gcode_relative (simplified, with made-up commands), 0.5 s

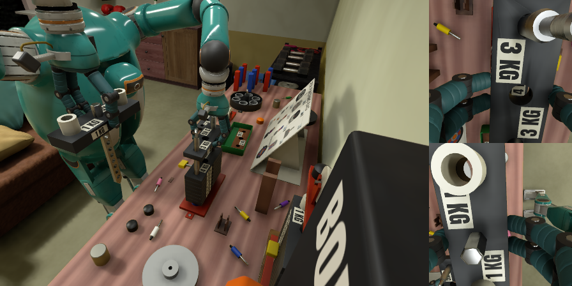R 319 -295 395, 0 -2 -100, -100 0 0, 50, tips 0 -55 145, 12 12 145, -12 12 145. L 480 -62 232, 1 -2 -100, -100 1 -1, 49, tips 0 52 146, 12 -14 145, -12 -14 145. Base. Camera 675 -569 623, -28 75 -60, 93 37 4

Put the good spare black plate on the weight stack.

T1 G91 G1 X0.0 Y0.0 Z0.0 A0.0 B0.0 C0.0 S34.8
T2 G91 G1 X-0.2 Y-0.3 Z-36.5 A0.0 B0.0 C0.0 S34.6
